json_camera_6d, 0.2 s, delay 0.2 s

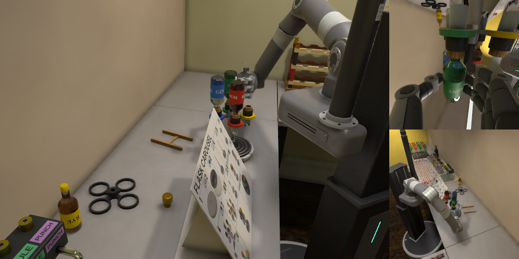R 143 -168 1193, -51 23 -83, 86 23 -46, 45, tips 0 -36 175, 30 32 179, 0 33 178, -30 33 178. Base. Camera 660, 3 -88 -47
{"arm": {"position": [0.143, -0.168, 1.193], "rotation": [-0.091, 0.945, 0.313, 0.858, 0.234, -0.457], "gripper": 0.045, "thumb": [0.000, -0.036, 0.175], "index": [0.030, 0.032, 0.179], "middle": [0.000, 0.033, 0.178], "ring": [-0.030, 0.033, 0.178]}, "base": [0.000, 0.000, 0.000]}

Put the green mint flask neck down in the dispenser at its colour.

{"arm": {"position": [0.145, -0.169, 1.197], "rotation": [-0.094, 0.944, 0.315, 0.858, 0.238, -0.455], "gripper": 0.073, "thumb": [0.000, -0.051, 0.176], "index": [0.030, 0.048, 0.178], "middle": [0.000, 0.047, 0.178], "ring": [-0.030, 0.048, 0.178]}, "base": [0.000, 0.000, 0.000]}
